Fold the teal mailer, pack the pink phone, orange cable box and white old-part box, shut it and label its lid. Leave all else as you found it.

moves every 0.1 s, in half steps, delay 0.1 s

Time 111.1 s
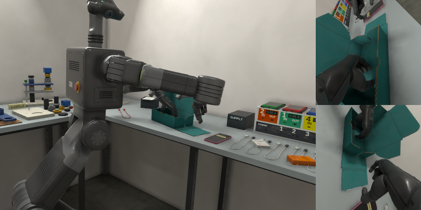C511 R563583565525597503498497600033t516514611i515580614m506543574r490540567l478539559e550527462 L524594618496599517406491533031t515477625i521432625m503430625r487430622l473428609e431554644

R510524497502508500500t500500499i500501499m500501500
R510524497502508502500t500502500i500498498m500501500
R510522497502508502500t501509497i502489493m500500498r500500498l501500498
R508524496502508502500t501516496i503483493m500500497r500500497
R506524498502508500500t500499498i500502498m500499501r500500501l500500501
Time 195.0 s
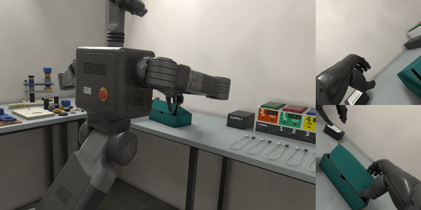C511 R530571600517592534541462583057t515511624i521583625m504583625r488583621l472585609e569531508 L493555657564571531437571469039t516480625i521426626m504426626r487426622l473424609e381541594

Rt500503500 L508500496500506506500
L522504493501516518500
L533504490503524526500
L537506488502526530500
L537508488502526530500
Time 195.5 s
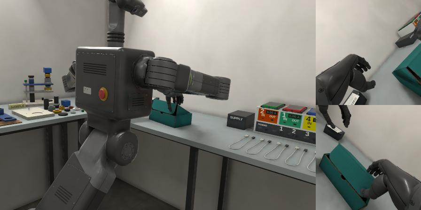C511 R530571600517592534541462583056t515511624i521583625m504583625r488583621l472585609e569531508 L497557656557579524424562478039t516480625i521426626m504426626r487426622l473424609e386543597

L537508490502526530500
L537506490500526530500
L537506490500524530500
Rt501503500 L539508488502526530500
L539508488502526530500
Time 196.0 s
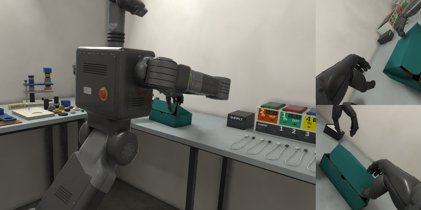C511 R530571600517592534541462583056t515511624i521583625m504583625r488583621l472585609e569531508 L505560653540591514409541496039t516480625i521426626m504426626r487426622l473424609e403543604

L539508488502526530500
L541508488502524530500
L541510488502526530500
Ri500500501 L539512488500526530500
L537516486500526530500
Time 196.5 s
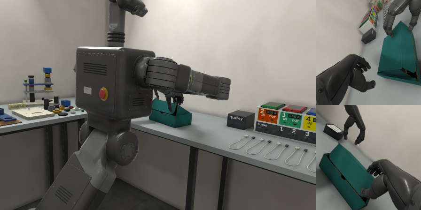C511 R530571600517592534541462583056t515511624i521583625m504583625r488583621l472585609e569531508 L515564651514599509403512522039t516480625i521426626m504426626r487426622l473424609e424538609

L535520486502524528500
Ri500499500 L531530486503522526500
L527542483503516520500
L519542485501510512500
L509532490
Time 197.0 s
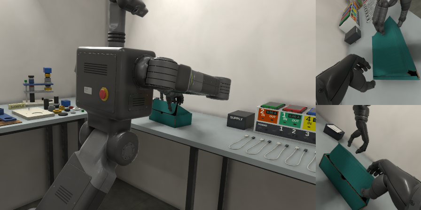C511 R530571600517592534541462583056t515511624i521583626m504583625r488583621l472585609e569531508 L522571648495599509408492539039t516480625i521426626m504426626r487426622l473424609e445532608

Rt501502500 L500522496
Ri501499499 L500518498
R502498500 L500512498
R506500504502498500500
R508500506t500502500i500499500 Li501499500
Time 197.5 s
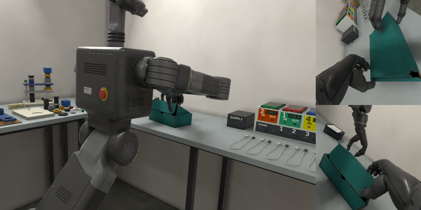C511 R530571601517592534541462583057t516511624i522582625m504583625r488583621l472585609e569531508 L524576647494599509409491540038t516480625i520427625m504426626r487426622l473424609e448534607

R510500507502498500500i499500500
R508498504 Li501498500
R504498502500498500500
Rt499504500 Li501498501
hold
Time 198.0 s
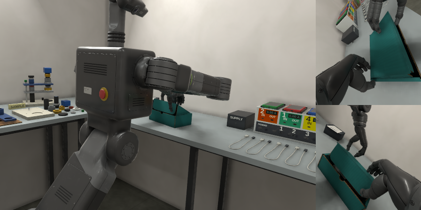C511 R531571602516592535540462583057t516510624i521582625m504583625r488583621l472585609e570531507 L524577647494599509409491540038t516480625i521427625m504426626r487426622l473424609e448534607

Li501497501
R500500500502500500500
R500506498504500496500 Li502497501
R498514496504498496500t500505500 L496508498
R498516496496498506500
R500516498485500517500 L496506498i501496501
R498516498479500525500e502492500 L496500498
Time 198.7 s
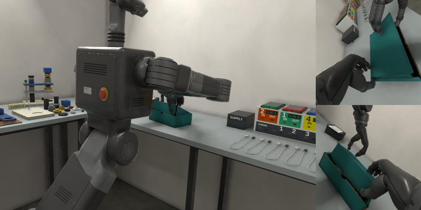C511 R531573602515592535539462584056t515511624i521582625m504583625r488583621l472585609e570532507 L524576647494599509409491540039t516480625i522427625m504426626r487426622l473424609e448534607

R496518496474500529500i500500501 L496488498
R494520494474498531500 L494468502500496496500
R492520492474498529500t499504500 L490450507501490488500i499501500
R492518492481500521500m500498501 L479448511501482480500e439500513
R492514494489500513500t499501500 L469454512499476474500i499503499
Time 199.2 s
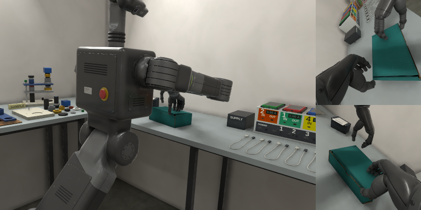C511 R530578600493598516545489589056t515513625i521583626m504585625r488583621l472585609e570532507 L522571648497600509408494537040t516480625i522423626m504426626r487426622l473424609e444533608

R492512492t500498500m500496500 L461462514498472472500
R494510492m500495500 L457470514498472470500
R494502494t500497500 L453480515498472470500
R498488494496498502500m501493501 L451486515500474472500
R512462497494494498500 L451488513500474472500
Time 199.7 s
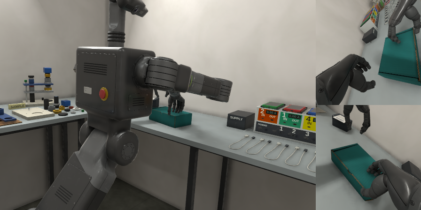C511 R529579600488598513545494589057t515513624i521583626m504586625r488583621l472585609e570532507 L515563652517598509403515517039t516480625i521426625m504426626r487426622l473424609e422538609

R530442504492488492500m500499500 L451486511500474472500
R550450507491482483500m500502500e508448502 L451488511498474472500
R562470509489476477500m500503500 L451488511498474472500
R565480512487476477500 L451490511498474472500
R557486511489480479500 L449490513500472470500
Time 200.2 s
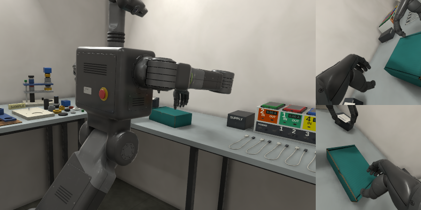C511 R538569601497600504533497594056t515511624i521583626m504581626r488583621l472585609e572522507 L501560657541590515410542491039t516480625i521426625m504426626r487426622l473424609e400543603

R534490506495488488500 L449490513500472470500e430492468
L451490511500474472500
L459490508499478476500
L470492506499482482500
L480494505499488488500
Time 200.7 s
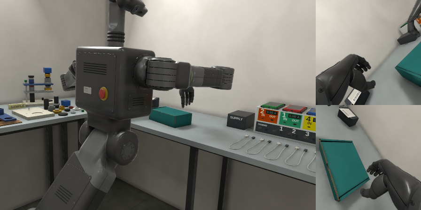C511 R546568603507600499524500597056t515511624i521583626m504582626r488583621l472585609e571519507 L489557661557578526428563472039t516480625i521426625m504426626r487426622l473424609e383541595

L490496501500494494500
L496498498500498498500
R500498496
hold
hold
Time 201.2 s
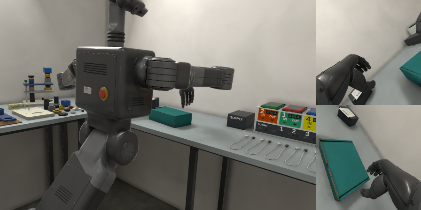C511 R546568603507600499524500597056t515511624i521583626m504582626r488583621l472585609e571519507 L486557662560574529433567467039t516480625i521426625m504426626r487426622l473424609e380541593

hold
hold
L502496496
hold
L502496496
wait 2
L502500504502494498500t499496500i500503500m500504500r500504500l500503500
L501500512504488496500t499494500i500504500m500505500r500505500l500505500
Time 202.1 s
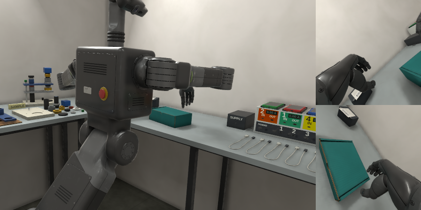C511 R546568603507600499524500597056t515511624i521583626m504582626r488583621l472585609e572519507 L487557662560574529433567467039t516480625i521426625m504426626r487426622l473424609e380540594

L499500514506486496500t500494500i500504500m500505500r500505500
L499500512506486496500i500504500m500504500r500504500l500504500
L501500512504486496500t500495499i500502500m500502500
L505498516506484494500t500499500l500501500
L503504524508476494500i500501500m500501500l500501500
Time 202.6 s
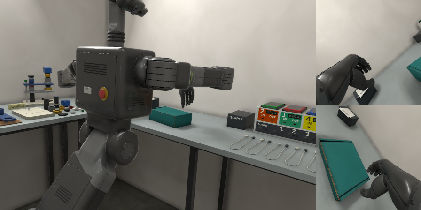C511 R546568603507600499524500597056t515511624i521583626m504582626r488583621l472585609e571519507 L487557666559571539440570463026t515473625i521432625m504432626r487432622l472430609e380539594

L498506532510470493500
L496508538511466491500i500501500
L498510542513464491500
L500514542513462491500
L502518540513462491500
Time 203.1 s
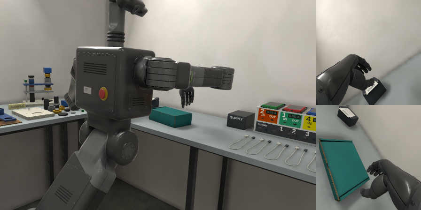C511 R546568603507600499524500597056t515511624i521583626m504582626r488583621l472585609e571519507 L487558675553564556454577456025t515473625i521433625m504433626r487433622l472431609e396568586

L504522536512462493500
L504524534514462493500
L504528530515462491500
L507532526513464491500
L507530520510474495500
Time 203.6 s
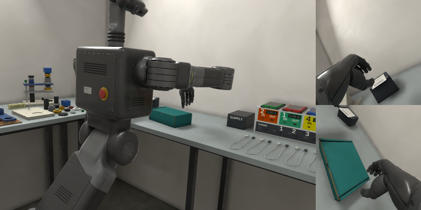C511 R546568603507600499524500597056t515511624i521583626m504582626r488583621l472585609e571519507 L486565687533552579479585453025t515473625i521433625m504433626r487433622l472431609e430585572

L507522514506484498500
L504512508504490500500
L502504502
L500500500502498500500
hold
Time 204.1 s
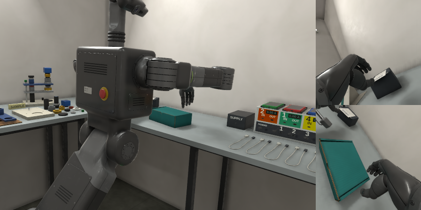C511 R546568603507600499524500597056t515511624i521583626m504582626r488583621l472585609e571519508 L486571691523548585488588454025t515473625i521433625m504433626r487433622l472431609e448585566

hold
hold
hold
L504518502
L505538510
L509538523
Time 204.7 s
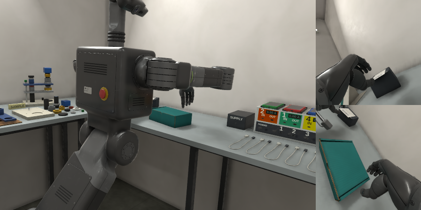C511 R546568602507600499524500597056t515511624i521583626m504582626r488583621l472585609e571519508 L487575692522547585488588454025t515473625i521433625m504433626r487433622l472431609e449585567

L510524535500498500500
L510512533
L509502527
L505496520
L503494518
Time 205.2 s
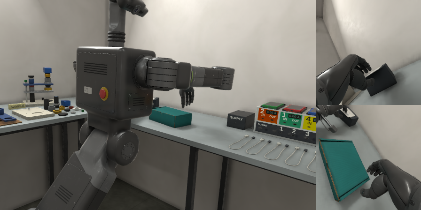C511 R546568603507600499524500597056t515511624i521583626m504582626r488583621l472585609e571519508 L489580700522547585489588454025t515473625i521433625m504433626r487433622l472431609e452580573

hold
hold
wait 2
Lt500494500i500504500m500505500r500506500l500505500
hold
Lt500494500i500504500m500506500r500506500l500505500
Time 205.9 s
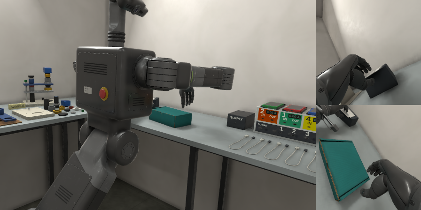C511 R546568602507600499524500597056t515511624i521583626m504582626r488583621l472585609e571519507 L489580702521547586489588454023t515472625i521434625m504434626r487434622l472432609e453578576

L500496498t500494500i500505500m500506500r500506500l500505500
Lt500495500m500506500r500506500l500505500
L500496498t500495500i500505500m500506500r500506500l500506500
Lt500494500i500505500m500506500r500506500l500506500
Lt500494500i500505500m500506500r500505500l500506500
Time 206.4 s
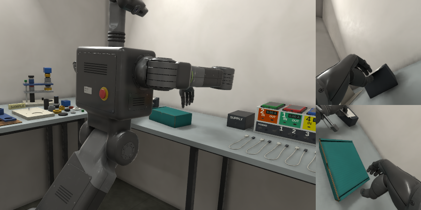C511 R546568603507600499524500597056t515511624i521583626m504582626r488583621l472585609e571519507 L489580702521547585489588454007t515464625i521440625m504443626r487443622l472439609e453577576

Li500505500m500501499l501505500
Lt500498499i500505500
Lt500493497i500501499m500504498r501502499l500505500
Lt501488496i500503498m500506498r501503499
Lt501483494i499505497m500506498
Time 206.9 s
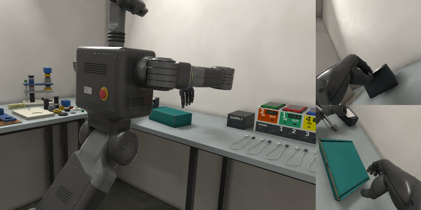C511 R546568602507600499524500597056t515511624i521583626m504582626r488583621l472585609e571519508 L489580702521547586488588454000t515461625i521446626m504446626r487448622l473447609e453577576

Lt502482494i499506498m500506498
Lr500503498
Lt502484494m501507497r500504498
hold
hold
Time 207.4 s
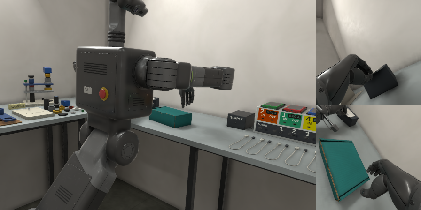C511 R546568602507600499524500597056t515511624i521583626m504582626r488583621l472585609e571519508 L489579702521547586488588455000t515459625i521447625m504446626r487448622l472451609e453577576

hold
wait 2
L500498498
hold
hold
R500496498498488500500t500503500i500498500m500497500r500497500l500497500 L500488498
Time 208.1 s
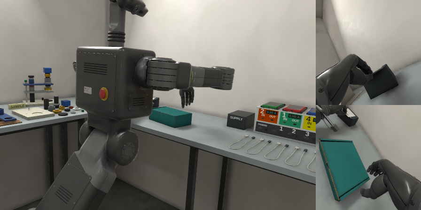C511 R546568602507600499524500597056t515511624i521583626m504582626r488583621l472585609e571519508 L489579702521547586488588455000t515459625i521447625m504446626r487448622l472451609e453577576

R500496498496478498500t500508500i500492500m500491500r500492500l500492500 L500470498
R502496498496474498500t500512500i500489500m500488500r500488500l500489500 L500432498500500498500
R502494498496474498500i500493500m500494500r500495500l500495500 L500400494
R502494496496474498500t500504500i500494500m500496500r500495500l500495500 L505386476t501487495i500507497m500505498
R502496498496476498500t500499500i500497500 L511400455500504500500
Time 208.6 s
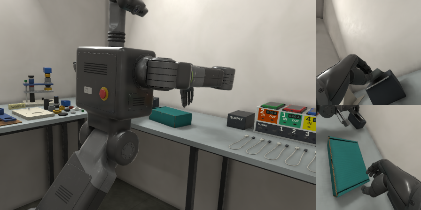C511 R546568603508600497507503600036t515521625i521573626m504572626r488573622l472575609e572519507 L490568702522547586489588454000t515457624i521446625m505448626r487452621l472451609e453577576

R500496498494476498500t501504499i500495499m500497499 L520432427502512502500
R500496498494474498500t500502500i500499500m500499500 L525470405502520502500
R500494498496474498500 L530492392502524502500
R502496498496474500500 L530498390502526502500e430542458
R502496498496474500500 L532502388502526502500e430536460
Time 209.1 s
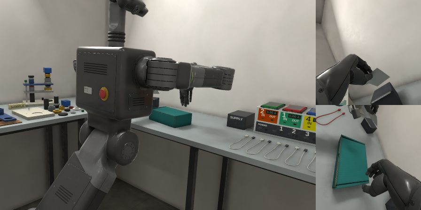C511 R547567603511599495487507599030t515524624i521569625m504570625r488571622l472572609e571519508 L494554686529547583483588456000t515457624i521446625m504447626r487452620l472451609e445585569

R502496498496476498500 L532504390502526502500
R502496498496476498500 L530502392504526502500
R500496498494474498500 L530502392504526502500
R502496498494474498500 L530504390502526502500
R502494498496476498500e491494512 L532504390502526502500
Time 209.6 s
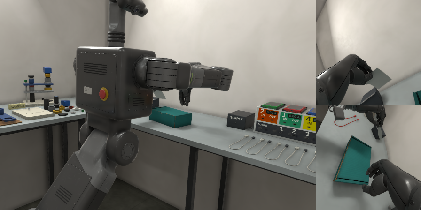C511 R547566603514599493463512592031t515524625i521570626m504570626r488571622l472572609e570520510 L504554654548546575471589464000t515457624i521446625m504447626r487452620l472451609e429592558

R502496498498480498500 L536504392502526502500
R500496498498486498500 L540506396502526502500
L550514403502526502500
L557520413502524502500t500488496i499508497m500506497
L554518437502516502500
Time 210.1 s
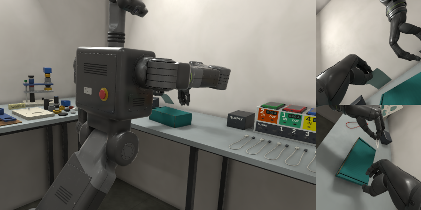C511 R548566603517598493449515585031t515524625i521570626m504570626r488571622l472572609e568519512 L514557626563546563462588473000t515457624i521446625m504447626r487452620l472451609e420595550

L542514458500508500500
L525508475
L513504485
L504500494
hold
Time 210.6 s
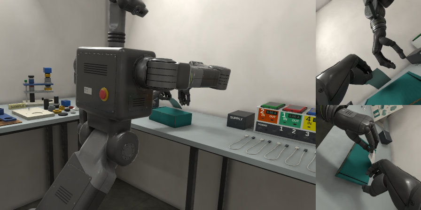C511 R548566603517598493449515585031t515524625i521570626m504570626r488571622l472572609e568519512 L524561616567547558460588476000t515457624i521446625m504448626r487452620l472451609e424596545

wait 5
L498498498
hold
hold
hold
L496514496
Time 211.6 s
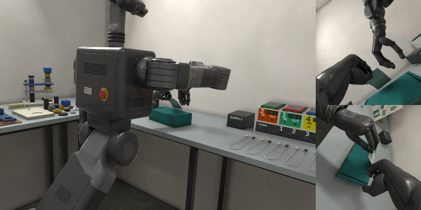C511 R548566603517598493449515585031t515524625i521570626m504570626r488571622l472572609e568519512 L524561616567547558460588476000t515457624i521446625m504448626r487452620l472451609e424596545

L492530492
L485536487
R494498502 L481534483500502502500
R471504524 L483534483496500508500
R445512549 L487534485491500512500
